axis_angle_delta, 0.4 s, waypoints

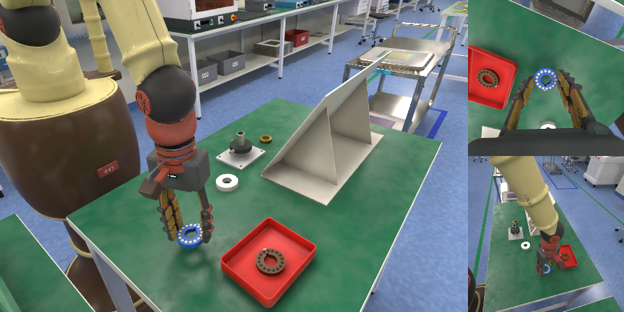R 583 -45 55, 0 1 -100, -94 -35 0, 54. Camera 908 -298 486, -53 65 -55, 78 62 -3

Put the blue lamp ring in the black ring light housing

position: -2.4 6.5 4.2; rotation: 0.00 0.02 1.00 17.0; gripper: 4.3
